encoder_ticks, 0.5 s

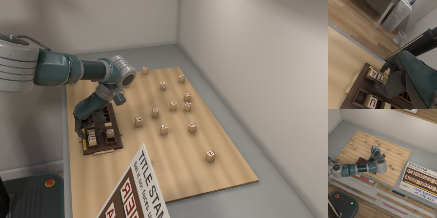R joints 95 60 -119 100 -69 94 36, 375 -296 47, -1 0 -100, -100 0 1, 16, tips 15 24 124, 15 69 126, 7 43 68, -10 41 60, -22 41 54. Torso joints 676. Base. Camera 390 -1030 643, 23 78 -58, 96 -27 1
3124,2726,689,3189,1261,3123,2463,16,15,24,124,15,69,126,7,43,68,-10,41,60,-22,41,54,676,0,0,2048

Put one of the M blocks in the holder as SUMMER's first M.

3160,2704,715,3209,1281,3176,2468,21,15,22,124,15,72,125,6,44,73,-10,40,65,-22,40,58,676,0,0,2048
